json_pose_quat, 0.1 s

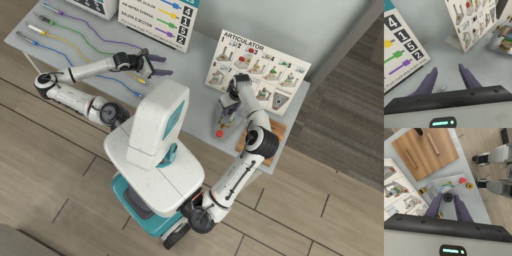R 475 19 140, 0 1 -100, -96 27 0, 40. L 416 385 127, 73 -22 -64, -29 -96 0, 68. Base. Camera -90 -255 1426, 28 24 -93, 74 -67 5
{"right": {"position": [0.475, 0.019, 0.140], "rotation": [0.004, -0.605, 0.796, 0.002], "gripper": 0.040}, "left": {"position": [0.416, 0.385, 0.127], "rotation": [0.062, 0.896, -0.132, 0.419], "gripper": 0.068}, "base": [0.000, 0.000, 0.000]}

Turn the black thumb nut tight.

{"right": {"position": [0.474, 0.018, 0.140], "rotation": [0.005, -0.749, 0.663, -0.001]}}
